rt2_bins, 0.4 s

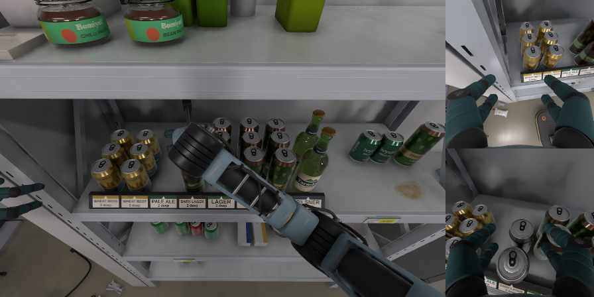R 528 89 205, 79 19 -58, 23 -97 0, 74, tips 18 -45 131, 19 45 131, -19 45 131, -19 -45 131. L 351 430 206, 70 -10 -71, -14 -99 0, 76, tips 18 46 131, 19 -46 131, -19 -46 131, -19 45 131. Base. Head 0 45. Camera 134 4 556, 71 0 -71, 0 -100 0

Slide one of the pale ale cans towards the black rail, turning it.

0 101 59 129 126 138 171 83 128 128 128 128 128 128 128 128 128 128 128 128 128 128 128 128 128 128 82 128 128 128 128 128 128 128 128 128 128 128 128 128 128 128 128 128
